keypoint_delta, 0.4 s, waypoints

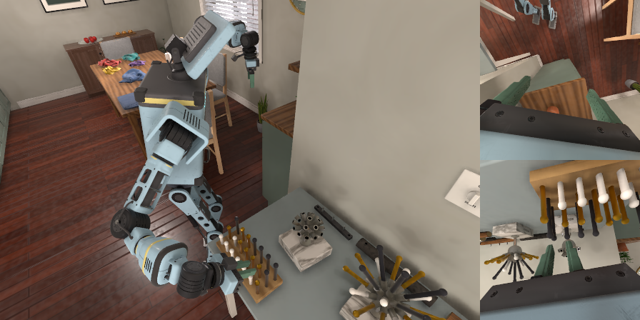R -17 772 385, 73 55 40, -54 11 84, 23. L 29 525 1298, 0 100 0, -8 0 100, 110. Base. Camera 1742, -4 64 77, 100 6 0

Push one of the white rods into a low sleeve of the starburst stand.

R457630471484443584466433569 L500500500 B500500500
